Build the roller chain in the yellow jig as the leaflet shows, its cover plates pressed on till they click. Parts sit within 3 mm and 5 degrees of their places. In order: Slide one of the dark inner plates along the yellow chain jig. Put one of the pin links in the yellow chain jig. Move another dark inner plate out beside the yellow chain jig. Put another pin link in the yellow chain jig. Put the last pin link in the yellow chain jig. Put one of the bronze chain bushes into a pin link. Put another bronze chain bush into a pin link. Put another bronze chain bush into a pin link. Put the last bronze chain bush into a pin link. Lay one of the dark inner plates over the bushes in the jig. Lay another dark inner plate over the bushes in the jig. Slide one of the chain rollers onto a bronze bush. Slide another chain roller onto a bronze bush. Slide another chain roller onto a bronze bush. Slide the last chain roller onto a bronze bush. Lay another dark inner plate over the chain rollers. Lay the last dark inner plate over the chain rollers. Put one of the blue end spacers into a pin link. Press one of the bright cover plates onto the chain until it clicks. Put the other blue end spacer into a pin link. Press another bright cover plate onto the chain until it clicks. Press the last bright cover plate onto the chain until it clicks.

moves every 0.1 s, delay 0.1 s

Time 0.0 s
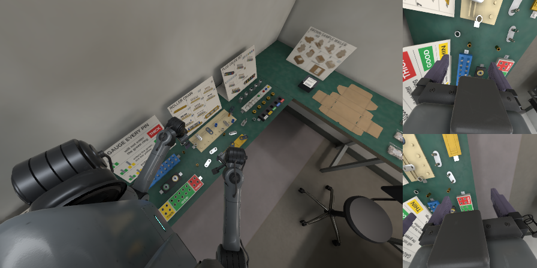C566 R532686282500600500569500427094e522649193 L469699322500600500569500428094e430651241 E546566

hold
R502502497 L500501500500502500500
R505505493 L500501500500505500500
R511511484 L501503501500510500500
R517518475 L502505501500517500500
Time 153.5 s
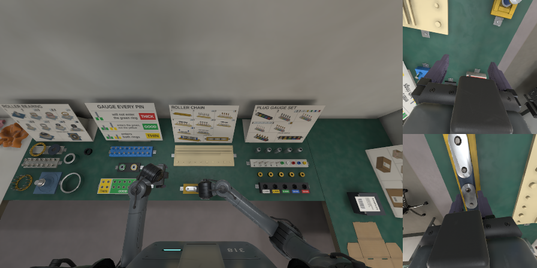C568 R502723251499600500501500600036e576648208 L443709268500600500499500400094e437645181 E500569

hold
R500494501
R503488502500500500540
R514484505500501500540
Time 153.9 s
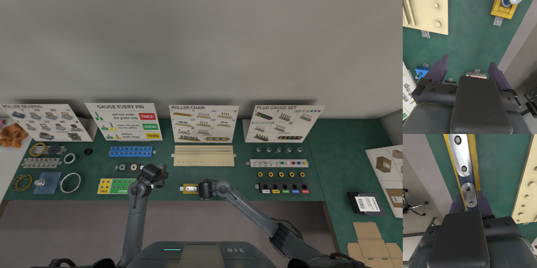C568 R502722251499600500501500600036e575649207 L443709268500600500499500400094e437645181 E500569

R529482509500500500540
R544485515500500500540
R554489518500500499540
R557491520500500499540
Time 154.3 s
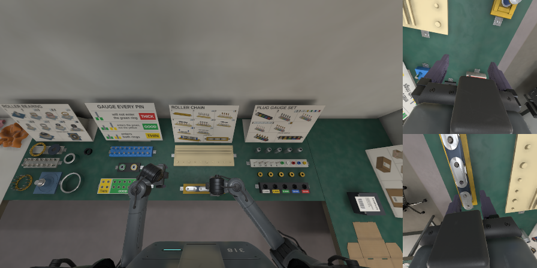C568 R517714256498600500501500600053e573648195 L443709268500600500499500400094e437645181 E500569

R556491520500500499534
R551492518
R545493515
R536494513
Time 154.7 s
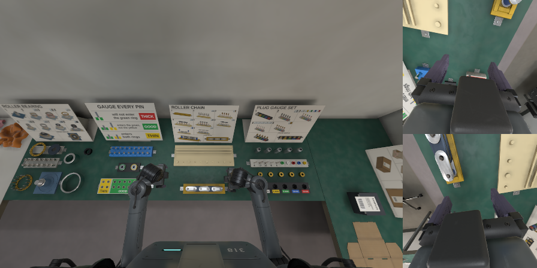C568 R539711263499600499501501600094e561646185 L443709268500600500499500400094e437645181 E500569

R528495511
R518496508501500499500
R510498505
R505499502500500499500
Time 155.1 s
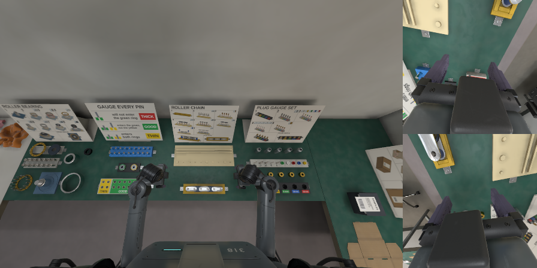C568 R552709267499600500501500600094e551647187 L443709268500600500499500400094e437645181 E500569

hold
hold
hold
hold
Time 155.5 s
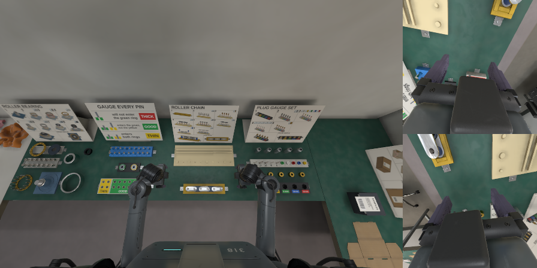C568 R553709267500600500501500600094e550647188 L443709268500600500499500400094e437645181 E500569

hold
R500500501
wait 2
R499500500
hold
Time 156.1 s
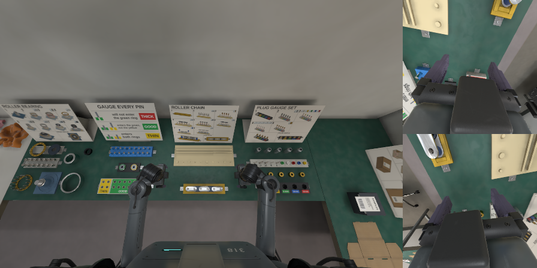C568 R553709267500600500501500600094e551647188 L443709268500600500499500400094e437645181 E500569

hold
hold
hold
hold
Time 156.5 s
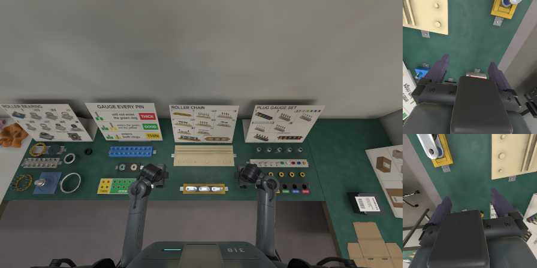C568 R553709267500600500501500600094e551647188 L443709268500600500499500400094e437645181 E500569

hold
hold
hold
hold
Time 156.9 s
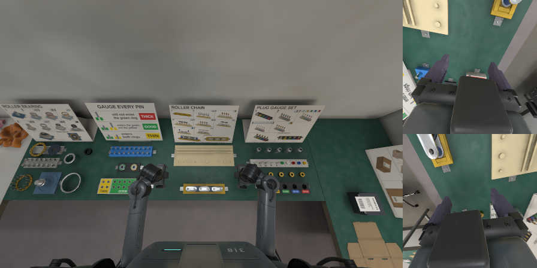C568 R553709267500600500501500600094e551647188 L443709268500600500499500400094e437645181 E500569

done
